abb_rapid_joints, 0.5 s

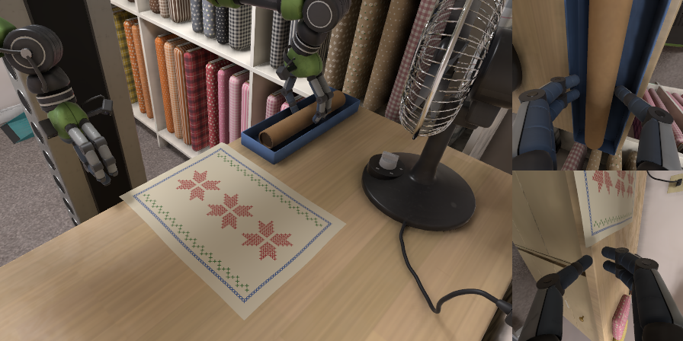R joints -53 -37 109 -15 -62 59, 298 -129 40, 84 0 -55, 55 0 84, 13, tips 0 -16 146, 12 14 146, -12 15 147. L joints 15 -4 95 -7 -114 -17, 411 313 39, 27 0 -96, -96 0 -27, 50, tips 0 34 145, 12 -34 147, -12 -34 147. Torso joints 843. Base. Camera 821 -301 482, -51 56 -65, 71 70 4
T_ROB_R: MoveAbsJ [-53.2,-37.4,109.1,-15.3,-62.2,59.4], vmax, fine, tool0;
T_ROB_R: g_MoveTo 13.4;
T_ROB_R: Set_thumb [0.0,-15.9,145.5];
T_ROB_R: Set_index [11.5,14.3,146.4];
T_ROB_R: Set_middle [-11.5,14.8,146.6];
T_ROB_L: MoveAbsJ [15.1,-4.5,94.9,-7.0,-113.8,-16.8], vmax, fine, tool0;
T_ROB_L: g_MoveTo 50.5;
T_ROB_L: Set_thumb [0.0,33.8,145.4];
T_ROB_L: Set_index [11.5,-33.7,146.5];
T_ROB_L: Set_middle [-11.5,-33.8,146.6];
Set_torso [843.5];
Set_base [0.0,0.0,0.0];

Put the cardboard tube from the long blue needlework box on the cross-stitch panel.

T_ROB_R: MoveAbsJ [-53.2,-37.4,109.1,-15.3,-62.3,59.4], vmax, fine, tool0;
T_ROB_R: g_MoveTo 14.0;
T_ROB_R: Set_thumb [0.0,-16.4,145.7];
T_ROB_R: Set_index [11.5,14.7,146.5];
T_ROB_R: Set_middle [-11.5,15.2,146.8];
T_ROB_L: MoveAbsJ [15.2,-4.8,94.9,-6.8,-113.0,-16.8], vmax, fine, tool0;
T_ROB_L: g_MoveTo 40.5;
T_ROB_L: Set_thumb [0.0,32.1,145.3];
T_ROB_L: Set_index [11.5,-24.7,146.6];
T_ROB_L: Set_middle [-11.5,-24.8,146.6];
